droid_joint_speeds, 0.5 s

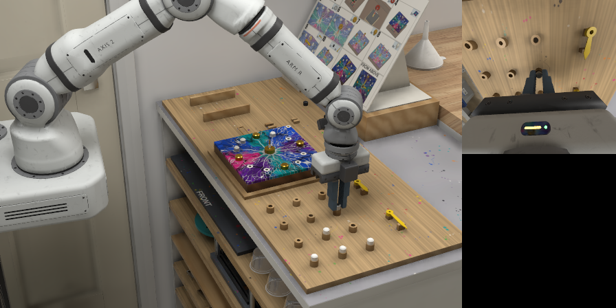R joints 23 50 84 0 47 58, 634 -241 42, -1 0 -100, 99 16 -1, 13. Torso joints 555. Base. Camera 115 -1494 952, 20 84 -51, 97 -24 -2

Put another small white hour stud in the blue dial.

[0.00, -0.06, 0.01, 0.00, 0.05, 0.00, 1.00, 0.000, 0.000, 0.000, 0.000]
